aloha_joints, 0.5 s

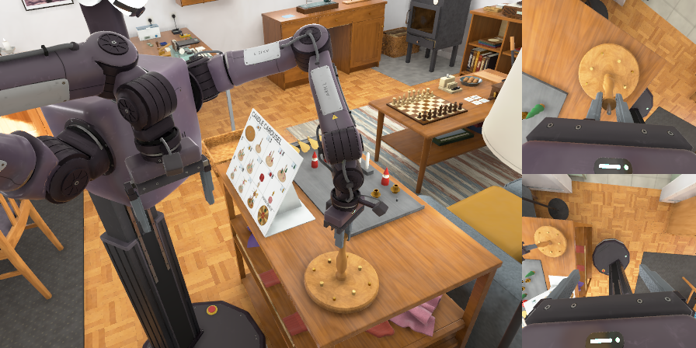R joints 163 47 -116 138 -75 54 -153, 292 -165 1242, 0 0 -100, -50 -87 0, 110. L joints 105 28 -127 95 -60 11 -40, 497 157 952, -1 0 -100, -25 -97 0, 23. Torso joints 814. Base. Camera 690 -515 1651, -43 70 -57, 88 47 -9
[1.832, 0.495, -2.212, 1.650, -1.044, 0.194, -0.693, 0.21, 2.852, 0.817, -2.026, 2.407, -1.314, 0.947, -2.678, 1.00, 0.814, 0.000, 0.000, 0.000]

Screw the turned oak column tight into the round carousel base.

[1.829, 0.489, -2.220, 1.649, -1.037, 0.185, -1.778, 0.13, 2.850, 0.816, -2.027, 2.407, -1.312, 0.945, -2.677, 1.00, 0.815, 0.000, 0.000, -0.001]
